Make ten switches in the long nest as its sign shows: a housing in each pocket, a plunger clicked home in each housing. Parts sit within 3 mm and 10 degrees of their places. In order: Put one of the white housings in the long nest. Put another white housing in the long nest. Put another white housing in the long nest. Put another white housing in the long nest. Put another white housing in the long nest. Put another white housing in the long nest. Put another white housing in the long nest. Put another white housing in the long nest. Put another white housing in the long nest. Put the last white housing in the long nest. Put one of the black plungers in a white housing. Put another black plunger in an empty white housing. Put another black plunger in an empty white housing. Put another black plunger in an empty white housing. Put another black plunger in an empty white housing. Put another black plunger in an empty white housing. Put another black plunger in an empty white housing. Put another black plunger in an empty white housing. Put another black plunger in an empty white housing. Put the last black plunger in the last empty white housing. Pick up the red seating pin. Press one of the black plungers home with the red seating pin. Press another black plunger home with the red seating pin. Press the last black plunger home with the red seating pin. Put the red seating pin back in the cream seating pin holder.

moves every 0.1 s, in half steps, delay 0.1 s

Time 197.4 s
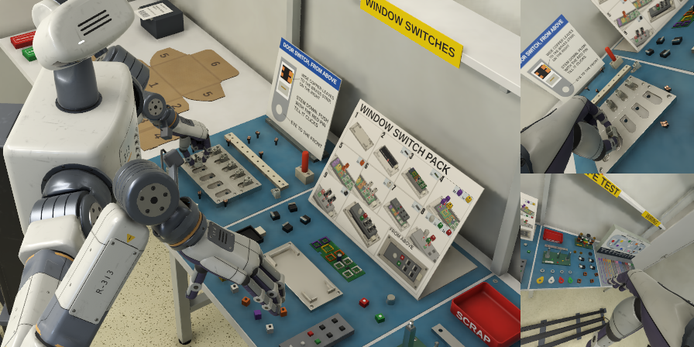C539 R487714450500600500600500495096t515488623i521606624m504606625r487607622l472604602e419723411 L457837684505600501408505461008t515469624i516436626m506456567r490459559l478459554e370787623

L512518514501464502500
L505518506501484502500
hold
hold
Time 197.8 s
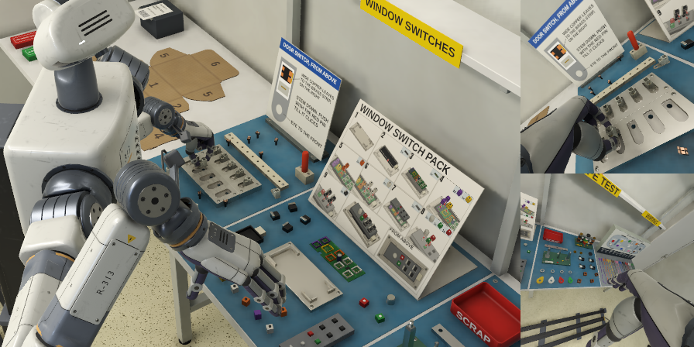C539 R488715450500600500600500495096t515488623i521606624m504606625r487607622l472604602e419723411 L459840687505600502419505441008t515469624i516436626m506456567r490459559l478459554e379795614

L500500500500500500500
hold
hold
L499506498503498497500e493496495
L496512498505498496500e486492493
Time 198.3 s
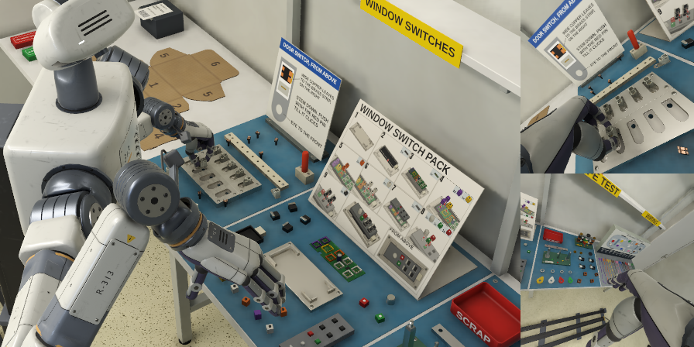C539 R488715450500600500600500495096t515488623i521606624m504606625r487607622l472604602e419723411 L459840687505600502420505441008t515469624i516436626m506456567r490459559l478459554e379795614

L496514498505498496500e485490498
L499512498e487490503
L500510500e488490508
L500508500e489490512
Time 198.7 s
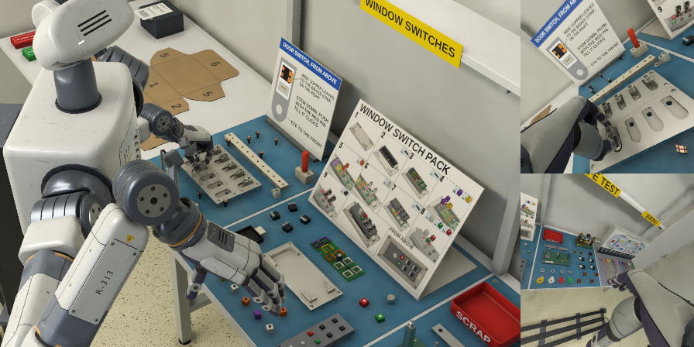C539 R487714450500600500600500495096t515488623i521606624m504606625r487607622l472604602e419723411 L458842687507600505420508440008t515469624i516436626m506456567r490459559l478459554e377794614

L500504500e492492509
hold
hold
hold
Lt501497499i500503499
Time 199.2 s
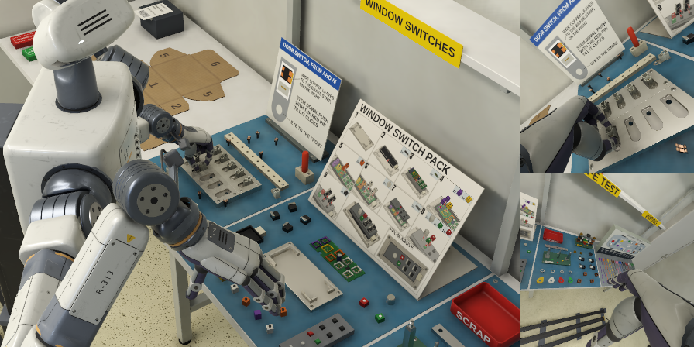C539 R487714450500600500600500495096t515488623i521606624m504606625r487607622l472604602e419724411 L458843687507600505420508440008t515469624i516436626m506456567r490459559l478459554e375792615

Lt501500500i500501500e492494509
Lt500502500i500498500
Lt500504500i500496500
Lt500507500i500493500m500500502r500500502l500500501
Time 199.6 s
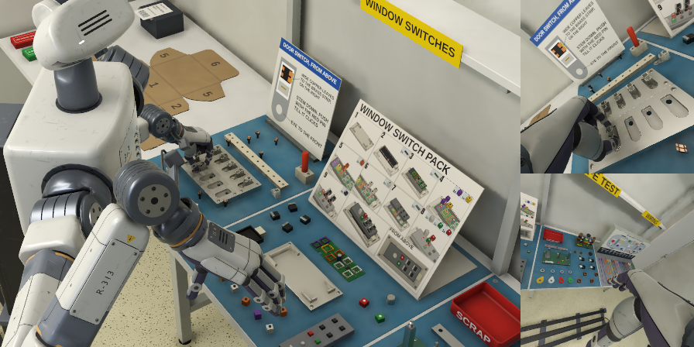C539 R488715450500600500600500495096t515488623i521606624m504606625r487607622l472604602e419724411 L458843687507600505420508440010t515470625i516435626m506456567r490459559l478459554e374791616

Lt500506500i500495500l501502503
Lm500499503
Lm500500502r500500502l500501504
Li499501500m500500502r500500502e495494507
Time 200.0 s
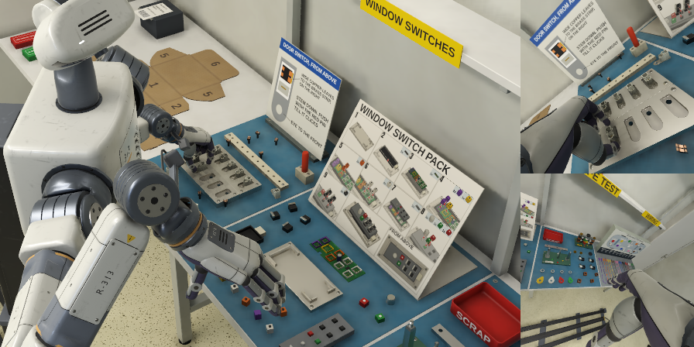C539 R488715450500600500600500495096t515488623i521606624m504606625r487607622l472604602e419723411 L458843687507600505420508440019t515476624i516429626m506455569r490459561l479461556e374791616

Lm500500502r500500502l500500502
L500492500m500500502r500500502l501500501e488488513
L502480499m500500502r500500502l501500501e488488513
L512472495500512500500m500500502e487484527
